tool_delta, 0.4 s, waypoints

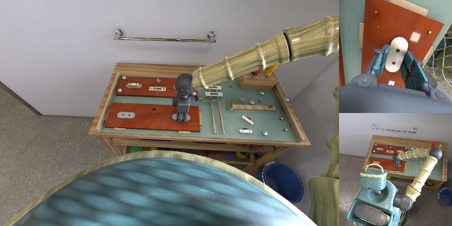R 62 652 433, -1 100 1, -5 1 -100, 40. Base. Camera 700, 0 82 57, 100 0 0

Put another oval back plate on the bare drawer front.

R500499505500500500490 B500500500
